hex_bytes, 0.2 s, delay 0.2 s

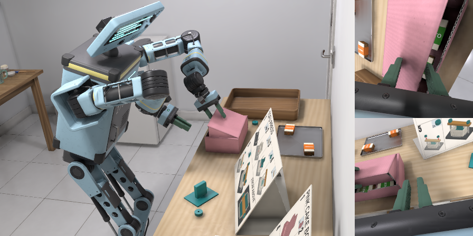R -43 820 1603, 81 53 -25, -29 0 -96, 14. L 100 865 1755, 48 86 -16, -82 50 27, 45. Base. Camera 974, -5 43 90, 99 11 0

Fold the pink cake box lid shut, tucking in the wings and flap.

800800800800800800DEE7FA86782665080A7F75EC800800800
